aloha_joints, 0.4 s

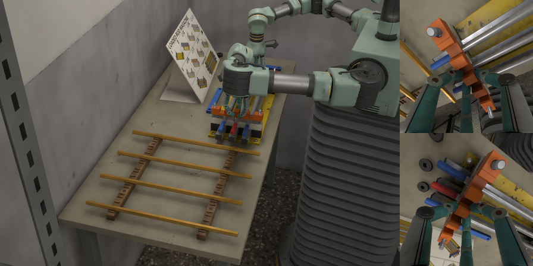R joints 92 40 -100 92 -119 96 103, 542 -229 101, 1 1 -100, -17 98 0, 23, tips 0 -26 147, 15 8 146, -13 8 147. L joints 94 27 -104 103 -118 94 -33, 482 105 100, 0 2 -100, 17 -99 -2, 23, tips 0 26 147, 15 -8 147, -13 -8 147. Torso joints 387. Base. Camera -78 1553 1119, 36 -73 -58, -90 -44 0
[1.647, 0.471, -1.812, 1.797, -2.054, 1.641, -0.576, 0.16, 0.000, 0.026, 0.147, 0.015, -0.008, 0.147, -0.013, -0.008, 0.147, 1.600, 0.691, -1.744, 1.597, -2.070, 1.681, 1.791, 0.16, 0.000, -0.026, 0.147, 0.015, 0.008, 0.146, -0.013, 0.008, 0.147, 0.387, 0.000, 0.000, 0.000]

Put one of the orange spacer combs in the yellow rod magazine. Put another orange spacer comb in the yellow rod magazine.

[1.618, 0.468, -1.821, 1.792, -2.076, 1.617, -0.562, 0.05, 0.000, 0.015, 0.143, 0.007, 0.001, 0.143, -0.007, 0.000, 0.143, 1.568, 0.689, -1.745, 1.591, -2.083, 1.653, 1.804, 0.06, 0.000, -0.016, 0.143, 0.010, 0.000, 0.142, -0.006, -0.001, 0.142, 0.387, 0.000, 0.000, 0.000]
